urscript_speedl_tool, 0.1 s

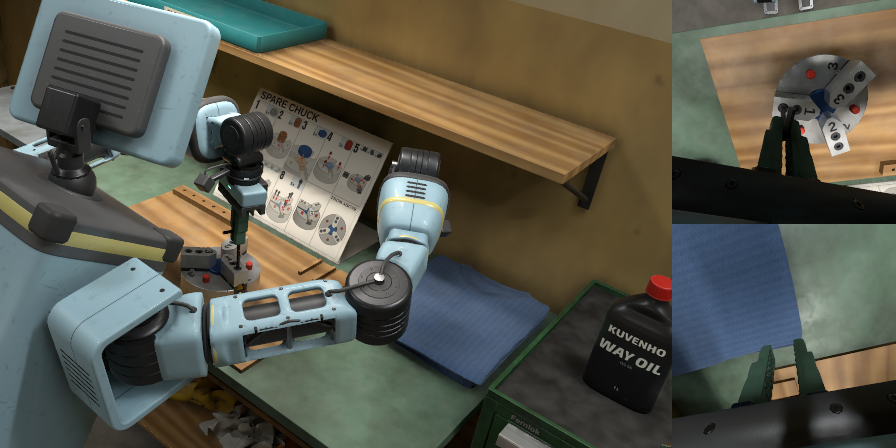R 203 731 1118, 0 100 -1, -65 0 -76, 22. L -105 711 1145, -3 100 -2, -50 0 87, 6. Base. Camera 893, 6 50 86, 99 -11 0

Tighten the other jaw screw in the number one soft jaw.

speedl(in_tool([0.000, 0.000, 0.000, 0.00, 0.00, 0.00]), a=5) # right
rq_move(204) # right
speedl(in_tool([-0.007, 0.003, 0.000, -0.07, 0.00, 2.17]), a=5) # left
rq_move(255) # left
set_base([0.000, 0.000, 0.00])
